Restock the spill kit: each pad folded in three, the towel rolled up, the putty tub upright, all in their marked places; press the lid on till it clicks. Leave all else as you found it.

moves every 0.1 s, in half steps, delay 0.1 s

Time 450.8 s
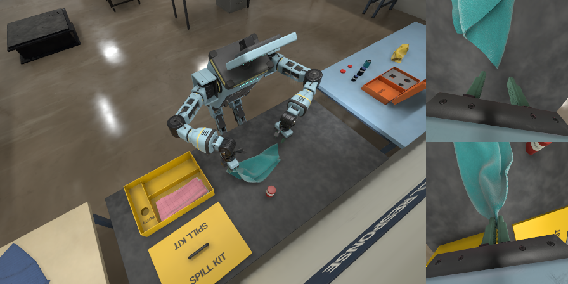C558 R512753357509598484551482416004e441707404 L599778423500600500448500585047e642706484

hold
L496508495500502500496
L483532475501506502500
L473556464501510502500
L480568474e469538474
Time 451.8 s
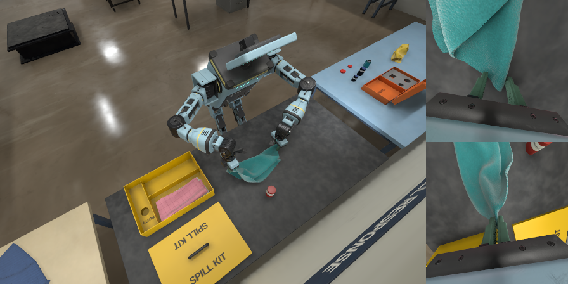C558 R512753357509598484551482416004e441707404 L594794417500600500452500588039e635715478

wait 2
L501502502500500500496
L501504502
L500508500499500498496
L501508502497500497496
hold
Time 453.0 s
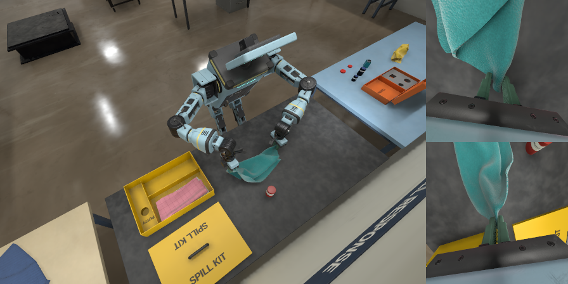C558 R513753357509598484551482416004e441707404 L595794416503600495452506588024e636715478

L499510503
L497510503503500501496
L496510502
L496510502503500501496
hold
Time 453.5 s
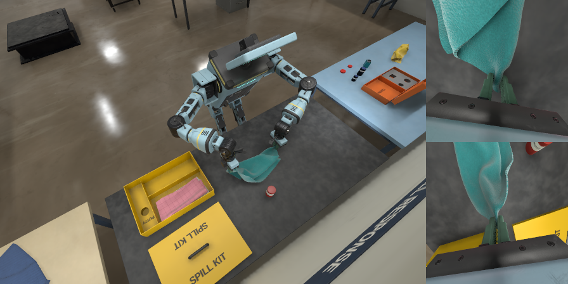C558 R513753357509598484551482416004e441707404 L594794416502600494452506588014e636715478

L497510503502500499496
hold
L497510503503500501497
hold
L497510503503502501497
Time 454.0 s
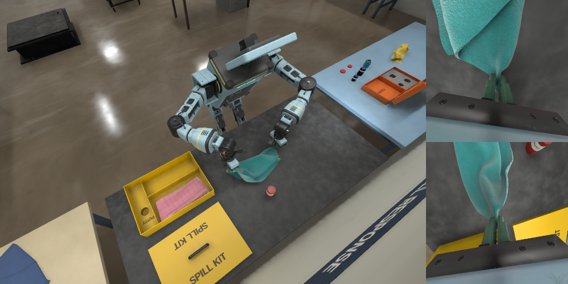C558 R513753357509598484551482416004e441707404 L594794416503600494452506587008e635715478

L499508503
R507490497497500499500 L512488502499500498500
R517478493494500496500 L528460499494498496500
R525464492491500493500 L544428496488498492500
R529458492488500492500 L550412496485498491500e533440531
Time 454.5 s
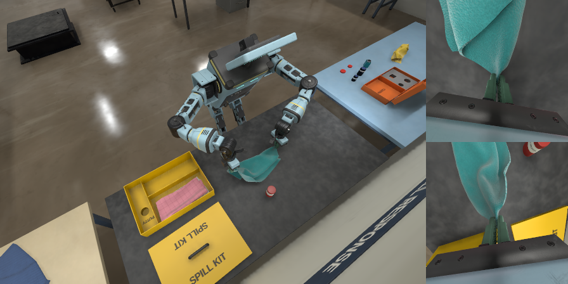C558 R515750356511598482550479416004e442706403 L598788416505600491452510587006e639710481

R531458491488500492500 L553406492485500491500e529438531
R532458488489500494500 L555406491485500491500e528446534
R531458487489500494500 L556406493485498491500e527452536
R532456488486500493500 L559406494485498491500e526450539
R534456488486500493500 L560408492485498491500e520456537
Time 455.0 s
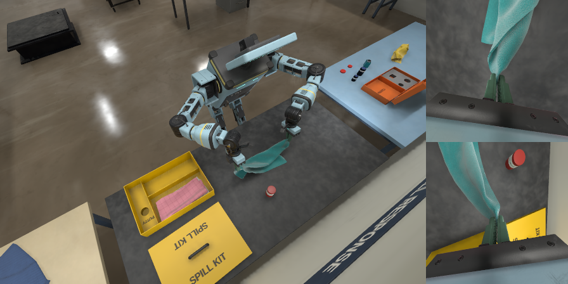C558 R523738353517594471548467419004e447703402 L613762414513597477452526584006e647695491

R536456487488500492500 L562412493487498490500e518460538
R538456486491500493500 L564412492485498491500e517460539
R538458486491500493500 L566414491486498493500
R538456486489500494500 L568412490486498493500
R538456486489500494500 L568414490487500490500
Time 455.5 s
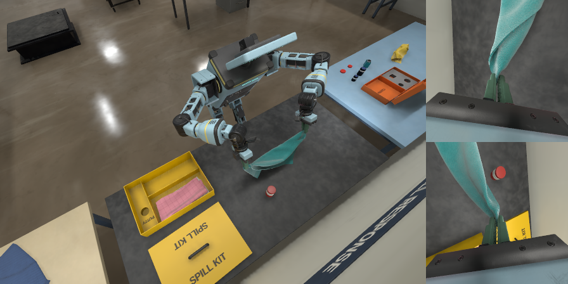C558 R533726349523590462546455423004e454699400 L630738412520592466454540579006e652685501

R538456486489500494500 L566414491487500490500
R536458487489500494500 L564416492486498493500e505474526
R528466490491500495500 L550434494489498494500e502478519
R519478494 L533460496493498494500e500486511
R509490496497500499500 L515480495
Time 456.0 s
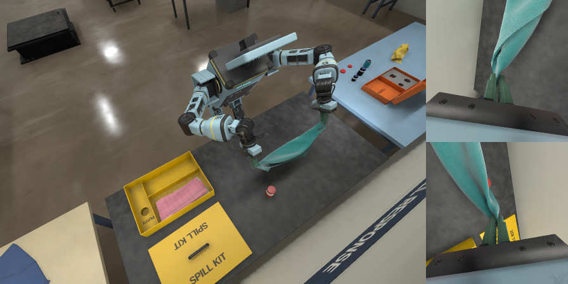C558 R542715346527585454544447427004e461695399 L646718410527586456456551574006e653680507

hold
hold
hold
L501500502
hold
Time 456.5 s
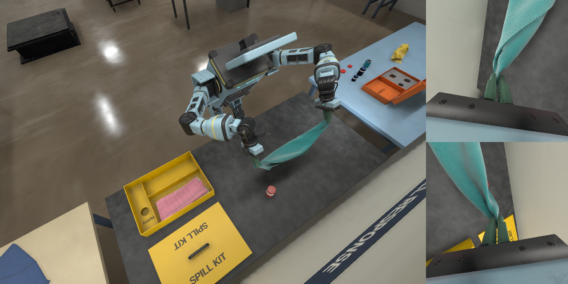C558 R543715346527584454544446428004e461695399 L647716410528585456456552573006e653680507

hold
hold
hold
hold
hold
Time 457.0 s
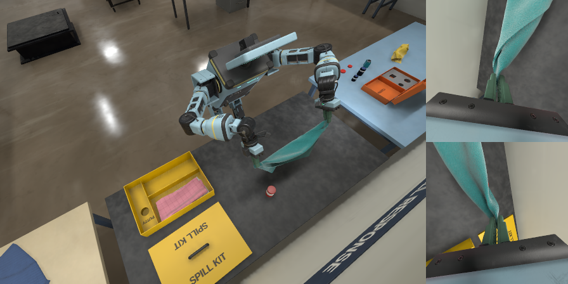C558 R543715346527584454544447428004e461695399 L647716410528585456456552573006e653680507

hold
hold
hold
hold
hold
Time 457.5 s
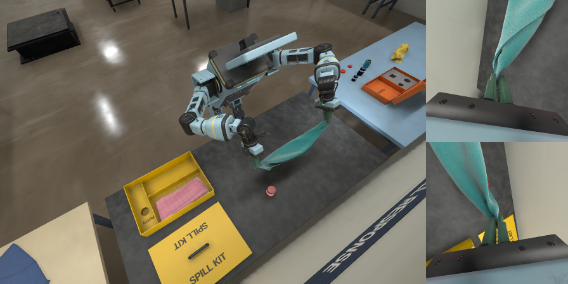C558 R543715346527585454544447428004e461695399 L647716410528585456456552573006e653680507

hold
hold
hold
hold
hold
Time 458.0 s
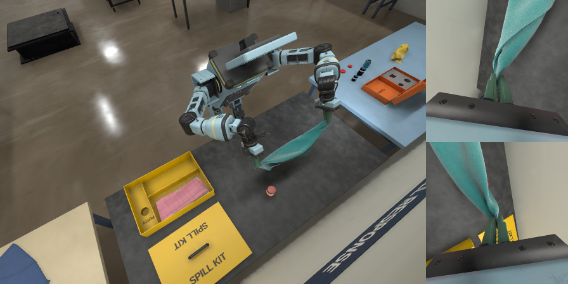C558 R543715346527585454544447428004e461695399 L647716410528585456456552573006e653680507

hold
hold
hold
hold
hold
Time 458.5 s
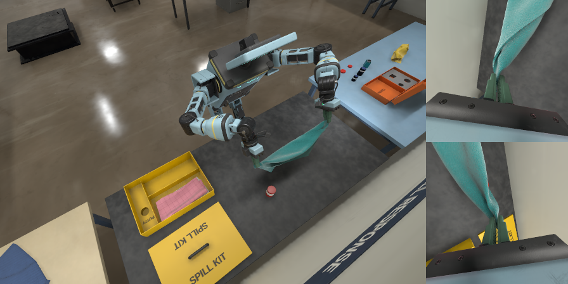C558 R543715346527585454544447428004e461695399 L647716410528585456456552573006e653680507

hold
hold
hold
R473516499503500501500 L473518499501500502500
R445536498505500502500 L445536498504500505500
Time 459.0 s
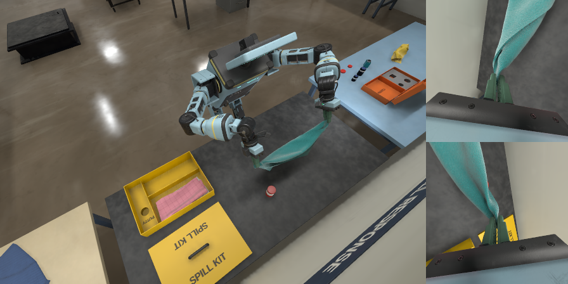C558 R543715346527585454544447428004e459696399 L647716410527586456456552573006e653680506

R423552503508500503500 L423550503509500505500
R419556513509500505500e429522518 L419554513509500505500
R434558533506500504500e432520523 L434560535506500504500e501506497
R451558554506500504500e439520524 L454560555505500502500
R459562566509500507500 L461562565509500505500
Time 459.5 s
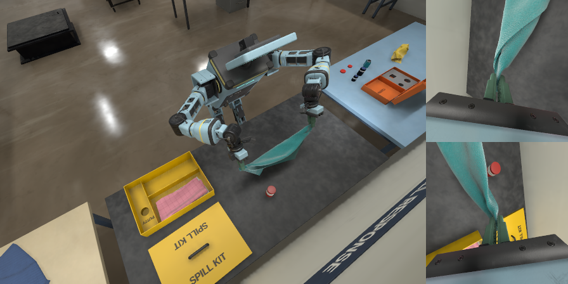C558 R524730351524588459545453424004e441702404 L628731414524589461454546576006e652682504

R461568567512500508500 L461570567513500510500
R460572563515500509500 L462570564516500511500
R458574564517500510500 L461574565517500510500e512522508
R458576568517500510500 L460576568517500510500e511524506
R458580570517500510500 L458580570517500510500e513530505
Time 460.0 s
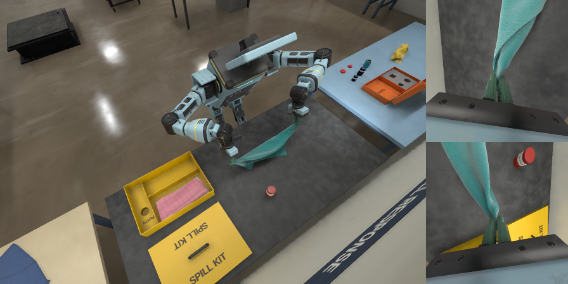C558 R513749369517594470548466419004e430708410 L617750433517595473451532581005e656689507

R458580570517500510500 L458582570517500510500e508532499
R458582568518500512500 L458584570517500510500
R456584569518500512500 L458582570518500512500
R458580568517500510500 L460578568517500510500
R458576568517500510500 L460576568516500511500
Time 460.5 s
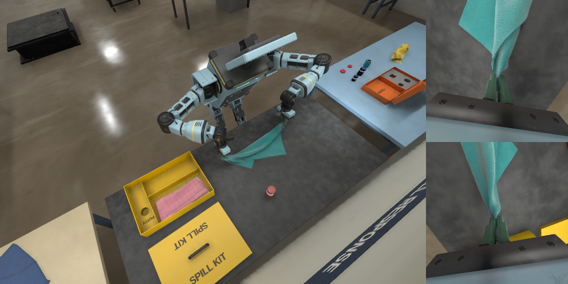C558 R501771388508599485551483415004e422713417 L606772452508599488449514585005e658700506

R461570565516500511500 L461572565516500511500e502542495
R462566564515500509500 L462566564515500509500e499536492
R466556556514500507511 L466558556512500508500
R476532534 L478534536
R490508511503500501519 L490512513
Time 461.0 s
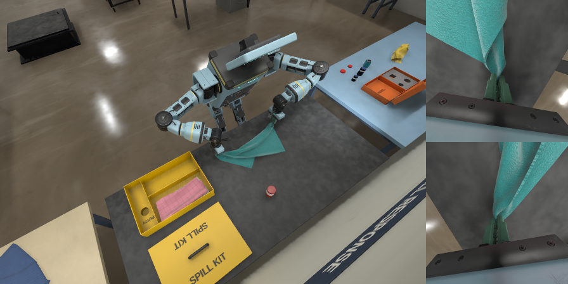C558 R491789404500600499551499414015e418716421 L596790468500600500448500586005e658710504

R497490499 L497502503503500501500
R503476492500500500508
R515444485
R533420479501498502503e520482476
R564428487501492502500e553486451
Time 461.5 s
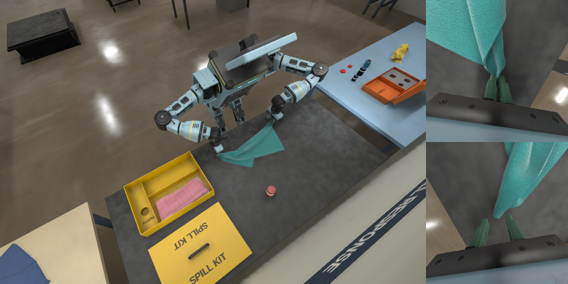C558 R493780403500600499551499414040e419714419 L595791469500600501448499586005e658710504

R593454499500488500500e574490435
R607474510500486500500
R609482514500486500504
R611486515500486500500
R611488515500486500500
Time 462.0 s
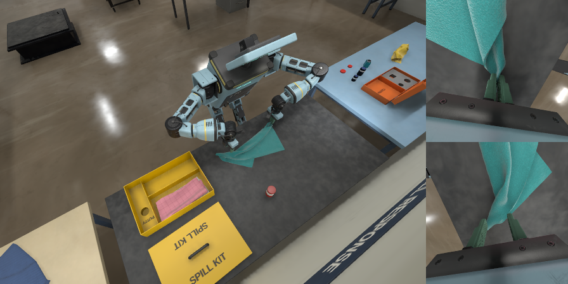C558 R519770404500600499561499421044e445712402 L595791469500600501448499586005e658710504

R611488515502488499500e613492464
R611486515502488499504
R609486516499486498500
R609488516499486498500
R609486516499486498500 L500500500
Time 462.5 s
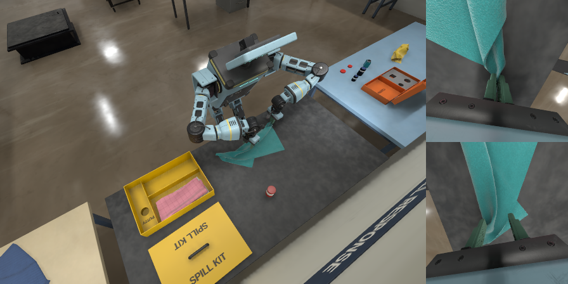C558 R549767408500600499570500429048e476711395 L596791469500600501448499586005e658710504

R609486516499486498504e610490507
R611486515499486498500e607488515
R611488515499486498500e608490523
R611488515499488498500
R604488514500488500503
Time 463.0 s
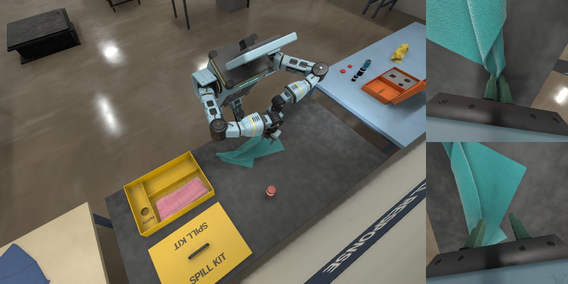C558 R579763412500600499579500439052e506709400 L596791469500600501448499586005e658710504

R581488511499490498500
R555492507499492498500
R527496501
hold
hold
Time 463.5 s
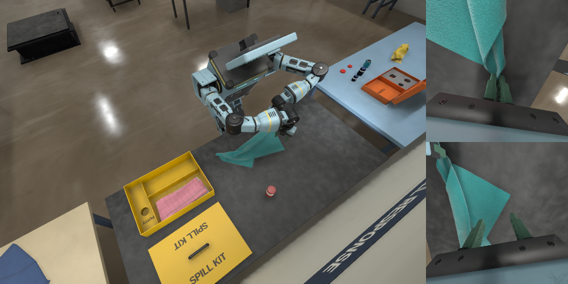C558 R595761414500600499583500444055e518709406 L596791469500600501448499586005e658710504

hold
R507520501500480500496
R516540502500460500500
R520552502500448500496e518522512
R520554502499442498500e518522512
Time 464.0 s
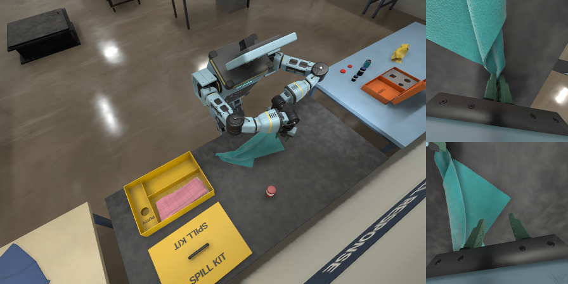C558 R597766414500600499592500461047e521712408 L596791469500600501448499586005e658710504

R520556502499440498495e516526513
R520558502499440498500e519530514
R520556502500442500496e518530516
R519558503500446500500e516530517
R512564502499466498500e513532514
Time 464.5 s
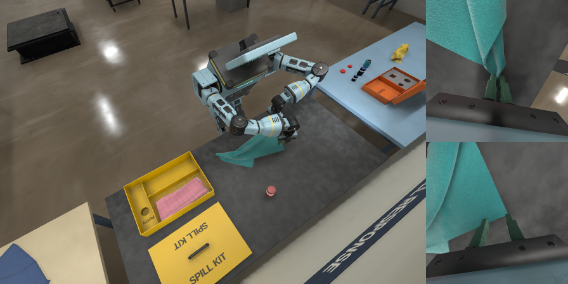C558 R603782415500600500599500516038e527720412 L596791469500600501448499586005e658710504

R504568500
R502548499500498500500
R500526500
hold
hold
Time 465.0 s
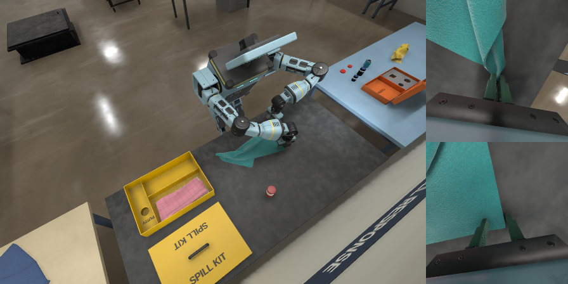C558 R604793415500600499596500527038e528725414 L595791469500600501448499586005e658710504

hold
R500510500502500499496
R500510500501500502500
R500508500499502503496
R502508499499502503496
hold
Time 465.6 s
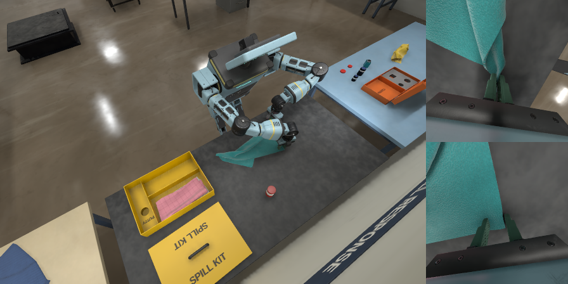C558 R604793415498600498597502526030e529725415 L595791469500600501448499586005e658710504

R501506497501500502496
hold
R500508500501500502496
hold
R501508502500500500496
